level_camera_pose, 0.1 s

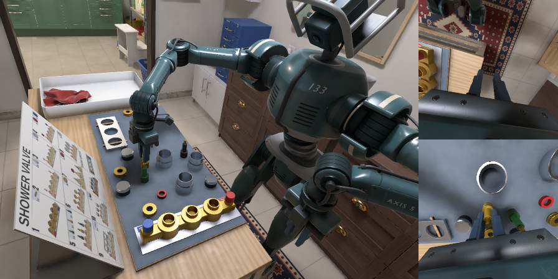R -147 585 655, 0 100 -1, 63 -1 -77, 16. L 274 505 339, 0 100 0, 54 0 -84, 24. Base. Camera 649, 8 59 80, 99 -13 0
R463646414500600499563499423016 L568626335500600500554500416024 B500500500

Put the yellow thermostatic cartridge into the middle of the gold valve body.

R464640414500600499563499423009
